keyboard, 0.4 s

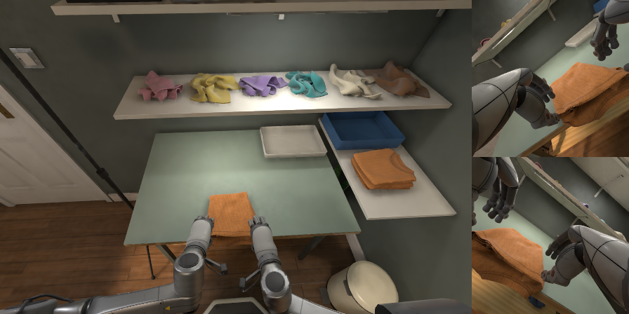R 66 747 275, -6 86 51, -10 -51 85, 34, tips 14 26 134, 25 76 135, 7 76 135, -11 77 131. L -99 747 269, 0 96 27, -2 27 -96, 34, tips 14 -26 134, 25 -76 135, 7 -76 136, -12 -76 131. Base. Camera 1632, 0 76 65, 100 0 0

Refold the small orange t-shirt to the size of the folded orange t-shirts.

R> a5 f20 s11 i5 j1 L> d12 f18 s1 i5 ring 0 -1 0
